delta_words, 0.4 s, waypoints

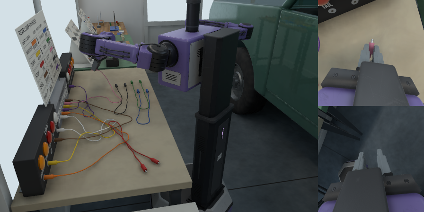R 146 508 1840, -33 91 27, 64 0 77, 30. L -385 534 1520, -46 87 18, 37 0 93, 12. Base. Camera 626, 0 46 89, 100 0 0

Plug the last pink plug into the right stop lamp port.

R right 0 L left 76 down 24 away 1 ccw 28 close 12 B500500500
